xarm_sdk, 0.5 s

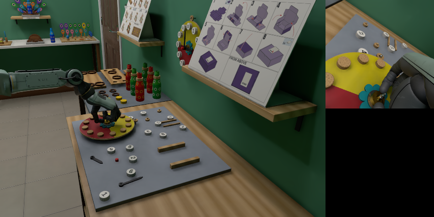R 483 -187 50, 0 0 -100, 66 -75 0, 10, tips 21 36 128, 24 76 130, 8 53 82, -13 50 73. Base. Camera -303 -932 610, 79 45 -42, 51 -86 2
arm.set_servo_cartesian([483.1, -187.1, 49.5, -179.9, -0.2, 41.3])
arm.set_gripper_position(71)
arm.move_thumb(21.3, 35.5, 128.3)
arm.move_index(23.5, 75.8, 130.4)
arm.move_middle(8.4, 52.8, 81.7)
arm.move_ring(-13.1, 49.5, 72.7)
base.move(0.0, 0.0, 0.0)

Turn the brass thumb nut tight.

arm.set_servo_cartesian([483.7, -184.9, 47.3, -180.3, 0.0, 10.5])
arm.set_gripper_position(0)
arm.move_thumb(22.9, 38.7, 127.0)
arm.move_index(23.7, 72.5, 129.5)
arm.move_middle(8.3, 52.8, 81.9)
arm.move_ring(-13.1, 49.6, 72.6)
